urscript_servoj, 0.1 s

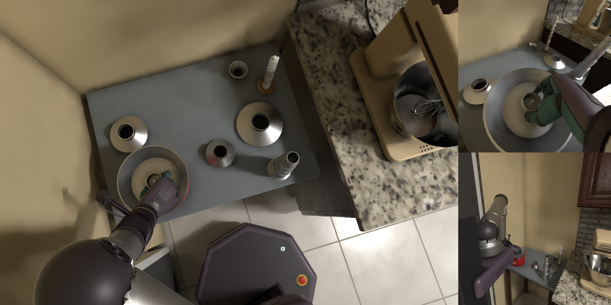R joints -20 63 5 108 84 -46 23, 514 63 897, 41 8 -91, 17 -99 0, 28, tips 14 16 124, 15 73 125, 6 45 63, -10 43 55, -22 42 50. Torso joints 851. Base. Camera 345 -60 1803, 15 -9 -98, -52 -85 0
servoj([-0.3550, 1.1006, 0.0895, 1.8779, 1.4593, -0.8001, 0.4047])
rq_move(180)
set_thumb([0.014, 0.016, 0.124])
set_index([0.015, 0.073, 0.125])
set_middle([0.006, 0.045, 0.063])
set_ring([-0.010, 0.043, 0.055])
set_little([-0.022, 0.042, 0.050])
set_torso([0.851])
set_base([0.000, 0.000, 0.0000])

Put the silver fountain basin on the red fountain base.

servoj([-0.3571, 1.1205, 0.0869, 1.8681, 1.4476, -0.7999, 0.4204])
rq_move(221)
set_thumb([0.016, 0.034, 0.121])
set_index([0.017, 0.056, 0.121])
set_middle([0.006, 0.046, 0.063])
set_ring([-0.010, 0.044, 0.055])
set_little([-0.021, 0.042, 0.050])
